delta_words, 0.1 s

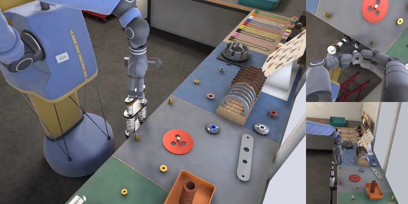R -38 591 695, 0 100 0, -12 0 -99, 20, tips 0 -23 158, 15 19 160, -15 19 161. Base. Camera 782, 2 68 73, 100 -3 0

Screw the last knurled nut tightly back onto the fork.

R left 25 up 31 away 6 ccw 20 tipleft 1 close 14t500505498i500494497m500494498 B500500500
